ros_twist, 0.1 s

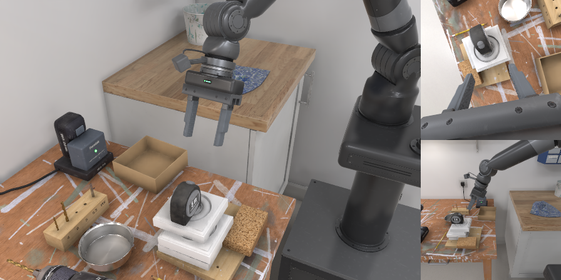R 380 595 224, 0 45 -89, 99 -13 -7, 63. Camera 97 1150 647, 36 -74 -57, -90 -43 0

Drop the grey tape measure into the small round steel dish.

twist: {linear: {x: -0.020, y: 0.136, z: -0.061}, angular: {x: 0.16, y: -0.23, z: 0.36}}
gripper: {position: 0.063}
